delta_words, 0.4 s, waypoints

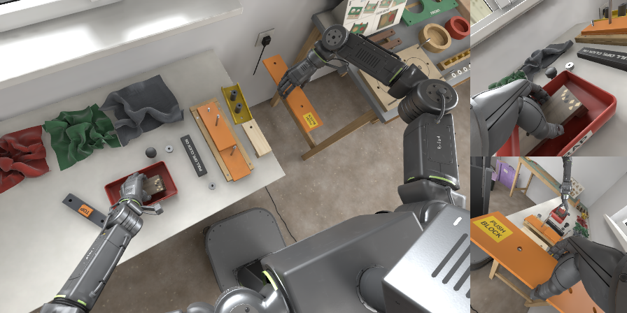R 306 710 443, 5 100 -8, -85 0 -52, 64, tips 12 0 105, 17 77 106, 3 77 105, -11 76 102, -23 74 92. L -167 832 119, 18 98 9, 33 2 -94, 48, tips 13 -10 105, 17 -71 105, 4 -70 105, -10 -70 102, -23 -66 92. Base. Camera 866, 14 95 27, 99 -15 0

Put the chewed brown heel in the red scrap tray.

R up 1 cw 1 close 14t500535497i499480499m500489499r500495500l500500500 L down 1 tipaway 0 open 4t500502500i500498500m500498500r500498500l500497500 B500500500
